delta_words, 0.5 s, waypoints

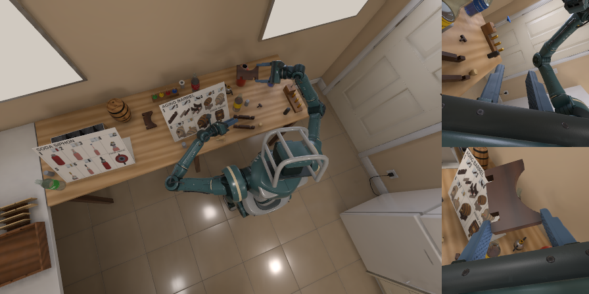R 274 966 727, -88 41 23, 3 -44 90, 73. L 156 1116 509, 84 12 53, 40 -79 -46, 34. Base. Camera 1380, 7 95 29, 100 -7 0

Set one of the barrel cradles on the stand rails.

R left 15 down 72 near 58 tipaway 14 ccw 38 tipright 3 close 10 L right 0 B500500500
